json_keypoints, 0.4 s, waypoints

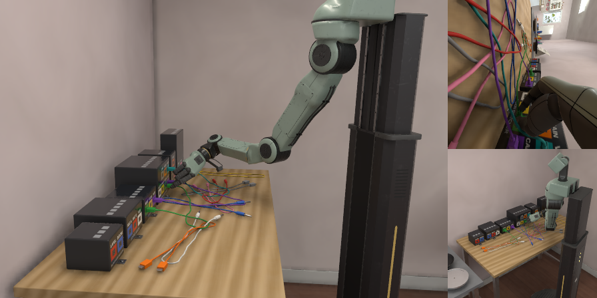R 561 -393 50, 77 -13 -63, 23 97 9, 3, tips 20 43 148, 22 75 150, 8 54 76, -13 51 67. Base. Camera 646 1164 525, -18 -96 -20, -98 18 1
{"arm": {"points": [468.3, -377.6, 125.2, 558.0, -403.7, 49.0, 563.2, -381.6, 51.0], "thumb": [19.7, 42.6, 148.3], "index": [22.5, 74.9, 150.4], "middle": [8.2, 53.9, 75.9], "ring": [-13.4, 51.4, 67.4]}, "base": [0.0, 0.0, 0.000]}

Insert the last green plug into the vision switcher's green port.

{"arm": {"points": [470.5, -380.4, 125.3, 560.6, -403.7, 48.9, 565.0, -384.3, 50.7], "thumb": [23.1, 72.5, 135.8], "index": [26.7, 44.0, 137.3], "middle": [8.2, 54.0, 75.4], "ring": [-13.5, 51.6, 68.0]}, "base": [0.0, 0.0, -0.001]}
